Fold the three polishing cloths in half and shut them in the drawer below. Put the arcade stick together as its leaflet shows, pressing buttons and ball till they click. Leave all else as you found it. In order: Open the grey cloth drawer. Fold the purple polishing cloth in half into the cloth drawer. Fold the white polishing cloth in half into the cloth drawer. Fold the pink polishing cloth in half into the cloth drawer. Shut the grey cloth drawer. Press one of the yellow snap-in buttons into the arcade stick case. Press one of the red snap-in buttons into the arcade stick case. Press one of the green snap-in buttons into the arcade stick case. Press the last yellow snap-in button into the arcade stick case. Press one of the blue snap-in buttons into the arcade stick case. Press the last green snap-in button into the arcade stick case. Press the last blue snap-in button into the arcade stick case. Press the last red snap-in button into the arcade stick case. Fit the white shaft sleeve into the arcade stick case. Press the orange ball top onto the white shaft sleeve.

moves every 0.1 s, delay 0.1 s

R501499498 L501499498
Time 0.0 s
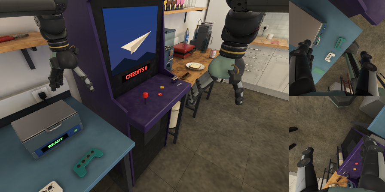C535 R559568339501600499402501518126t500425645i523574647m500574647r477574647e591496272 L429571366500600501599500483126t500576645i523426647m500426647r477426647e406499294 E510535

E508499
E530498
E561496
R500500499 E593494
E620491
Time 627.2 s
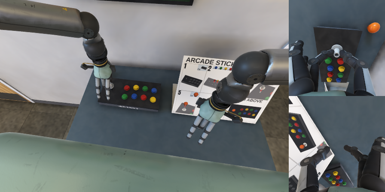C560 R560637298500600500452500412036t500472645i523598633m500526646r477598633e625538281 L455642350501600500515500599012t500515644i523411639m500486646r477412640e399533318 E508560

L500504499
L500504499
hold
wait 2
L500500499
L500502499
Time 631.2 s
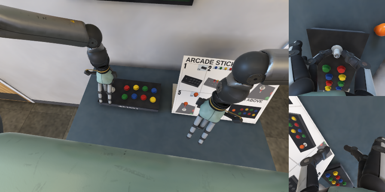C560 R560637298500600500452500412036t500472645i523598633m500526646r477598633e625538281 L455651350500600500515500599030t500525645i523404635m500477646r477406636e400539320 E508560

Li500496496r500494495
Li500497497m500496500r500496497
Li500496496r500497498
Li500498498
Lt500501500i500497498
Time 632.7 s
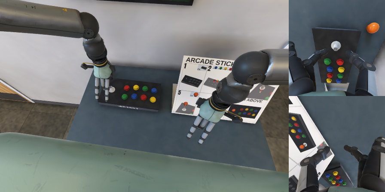C560 R560637298500600500452500412036t500472645i523598633m500526646r477598633e625538281 L454641353501600501519499598048t500534645i523398629m500468646r477399630e399534318 E508560

L492498524500511500500e510496505
L492499524500512500500
L491499524501512500500
L491501523501512500500e508505505
L491501524500512500500e509509506
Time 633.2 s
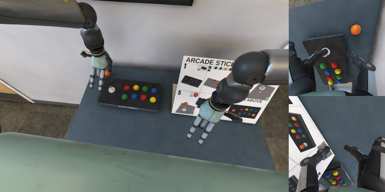C560 R560638298500600500452500412036t500472645i523598633m500526646r477598633e625538281 L450641364500600500538499592048t500534645i523398629m500468646r477399630e402533319 E508560

L492503523500511500500e511510507
L493505522501511500500e511511507
L493505522501512500500e511514507
L492506521500511500500e515512508
L494511516500508500500
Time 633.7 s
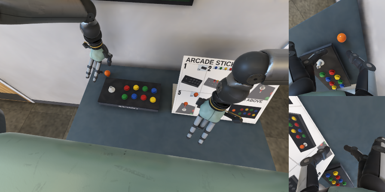C560 R560637298500600500452500412036t500472645i523598633m500526646r477598633e625538281 L446643379501600500560500580048t500534645i523398629m500468646r477399630e408539323 E508560

L497516510501505500500
L499517503
L499514500
L499508499
hold
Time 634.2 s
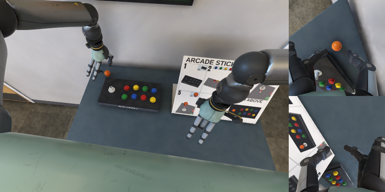C560 R560638298500600500452500412036t500472645i523598633m500526646r477598633e625538281 L444651383501600500565500576048t500534645i523398629m500468646r477399630e411543325 E508560

hold
hold
hold
L501504498500501500500t500499500m500502500
L501510498r500499499
L500513498t500495500i500503503m500508499r500501500
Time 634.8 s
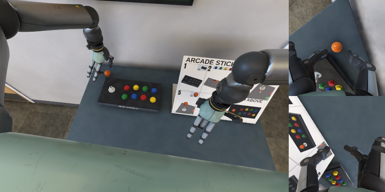C560 R560637298500600500452500412036t500472645i523598633m500526646r477598633e625538281 L445654383501600500566499575047t500534645i523398629m500469646r477399630e412545325 E508560

L499512499t500498500i500500501m500501500r500499499
L500510499t500497500m500504500
L500509498t500499500i500499499m500498500r500497498
L500506498t500500501m500498500r500496496
L499503499t500501500i500498498r500497498
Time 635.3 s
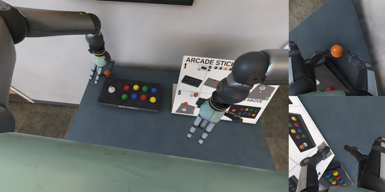C560 R560638298500600500452500412036t500472645i523598633m500526646r477598633e625538281 L445659383501600500566500576041t500531645i523399631m500472646r477400631e413548326 E508560

hold
L500500499
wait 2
Lt500498500i500498498m500501500
Lt500495500m500504500
hold
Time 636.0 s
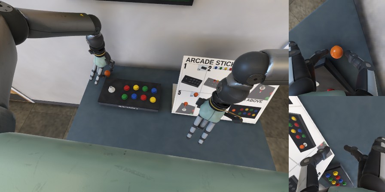C560 R560638298500600500452500412036t500472645i523598633m500526646r477598633e625538281 L445660383501600500566499576041t500530645i523400631m500471646r477398630e414549326 E508560

Lt500495500m500504500
Lt500495500m500504500
Lt500495500m500504500
Lt500495500m500504500
Lt500496499i500498498m500506499
Lt500489496i500501500m500518494r500502501
Lt500481493i500503503m500529488r500505504
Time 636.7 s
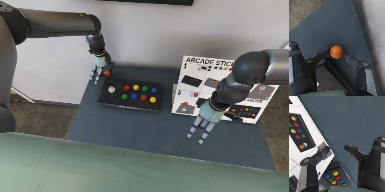C560 R560638298500600500452500412036t500472645i523598633m500526646r477598633e625538281 L445660383501600500566499576031t500524645i523400632m500476647r477399630e414549326 E508560

Lt500480492i500505504m500531486r500507506
Lt500479491i500505504m500531486r500506504
Lt500479492i500505504r500504503
Li500505503r500503502
Lr500505503
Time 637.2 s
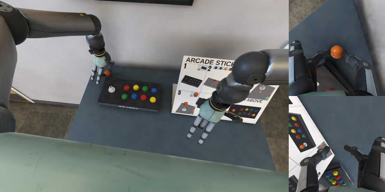C560 R560638298500600500452500412036t500472645i523598633m500526646r477598633e625538281 L444660383501600500565499576028t500523644i523407637m500478646r477408638e414549326 E508560

L500498499i500503502r500503502
L500492499i500506503r500503502
L500485499r500503502
L500477499
L500472498i500505502r500501500
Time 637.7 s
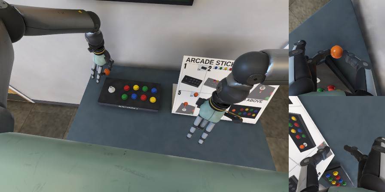C560 R560638298500600500452500412036t500472645i523598633m500526646r477598633e625538281 L445656383501600500565499576028t500523644i523416642m500478646r477414642e413547325 E508560

L501470496i500505502
L502470494500499500500i500505502r500501500
L504472489500495500500r500504502
L506475484500490500500
L508478480499488500500r500504502
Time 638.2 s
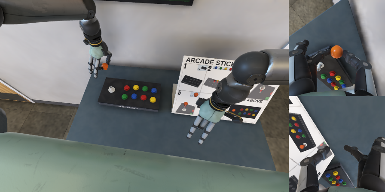C560 R560638298500600500452500412036t500472645i523598633m500526646r477598633e625538281 L446640380501600501561499579028t500523644i523422645m500478646r477417643e408538323 E508560

L508482477499489500500
L509486475500489500500
L509491475500488500500r500503501
L509494474499488500500
L509498474499488500500
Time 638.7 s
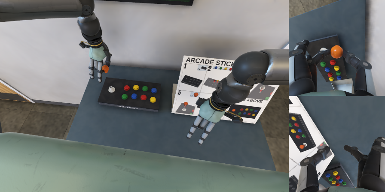C560 R560637298500600500452500412036t500472645i523598633m500526646r477598633e625538281 L451633367501600501542499591028t500523644i523422645m500478646r477421645e401535319 E508560

L509500473500488500500
L509500473500489500500
L508500475499490500500
L507500479499491500500e501497500
L506500483500492500500e502494500
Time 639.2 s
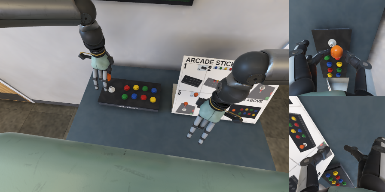C560 R560637298500600500452500412036t500472645i523598633m500526646r477598633e625538281 L455633354501600501522499598028t500523644i523422645m500478646r477422645e396536317 E508560

L504499488500494500500e502494500
L502499493e503497501
hold
hold
hold
L499504499
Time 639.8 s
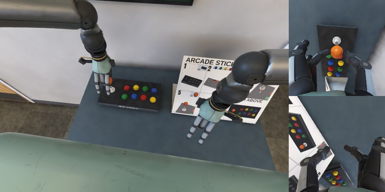C560 R560638298500600500452500412036t500472645i523598633m500526646r477598633e625538281 L457633350501600500515499599028t500523644i523422645m500478646r477422645e397533317 E508560

L499508498
L499510498
L499510499
L499509500
L500508499
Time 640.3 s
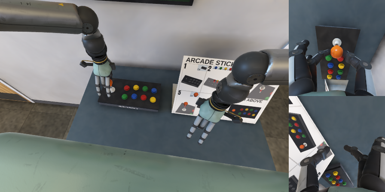C560 R560638298500600500452500412036t500472645i523598633m500526646r477598633e625538281 L456638350501600500515500599028t500523644i523422645m500478646r477422645e397536317 E508560

L500505499
L500502499
L500500499
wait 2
L500500499
L500501499
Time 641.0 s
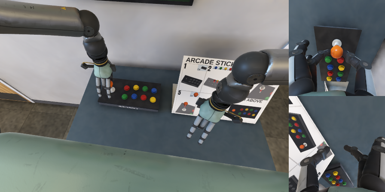C560 R560638298500600500452500412036t500472645i523598633m500526646r477598633e625538281 L456640350501600500515500599028t500523644i523422645m500478646r477422645e397537317 E508560

L500502499
L500502499
L499502499
L499502499
hold
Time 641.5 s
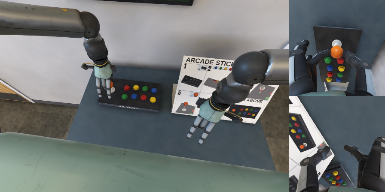C560 R560638298500600500452500412036t500472645i523598633m500526646r477598633e625538281 L456642350501600500515499599028t500523644i523422645m500478646r477422645e397538318 E508560

hold
hold
L501500499
L501501499
L500502499
L500503499
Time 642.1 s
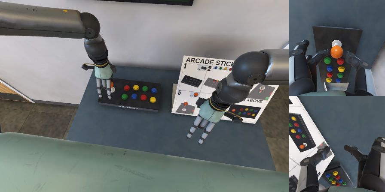C560 R560638298500600500452500412036t500472645i523598633m500526646r477598633e625538281 L456642350501600501515499599028t500523644i523422645m500478646r477422645e397538318 E508560

L500504499
L500504499
L500505499
L500506499
hold
L500506498
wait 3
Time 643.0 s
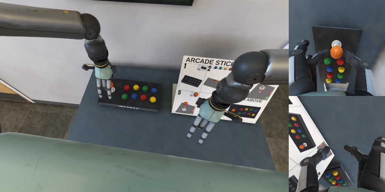C560 R560638298500600500452500412036t500472645i523598633m500526646r477598633e625538282 L456643350501600501515499599028t500523644i523422645m500477646r477422645e397539318 E508560

L500504498
L500503498
L500501498
L500500498
L500499499
L500498499
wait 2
L500497499
